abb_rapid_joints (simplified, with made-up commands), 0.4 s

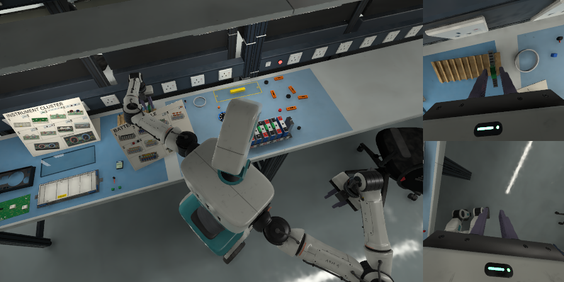R joints 103 75 -70 121 -70 115 66, 331 -337 1063, 1 0 -100, -25 -97 0, 33. L joints 84 107 -101 55 102 -77 5, 138 791 842, 1 0 -100, 85 -52 0, 34. Torso joints 336. Base. Camera -169 -176 2004, 32 37 -87, 72 -69 -3
T_ROB_R: MoveAbsJ [102.6,74.6,-70.3,120.8,-69.9,114.8,65.7], v10, fine, tool0;
T_ROB_R: g_MoveTo 33.3;
T_ROB_L: MoveAbsJ [84.1,107.2,-101.5,55.2,101.6,-76.6,5.0], v10, fine, tool0;
T_ROB_L: g_MoveTo 34.4;
Set_torso [335.9];
Set_base [0.0,0.0,0.0];

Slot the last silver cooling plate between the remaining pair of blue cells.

T_ROB_L: MoveAbsJ [84.0,107.2,-101.3,55.2,101.6,-76.7,5.0], v10, fine, tool0;
T_ROB_L: g_MoveTo 6.4;
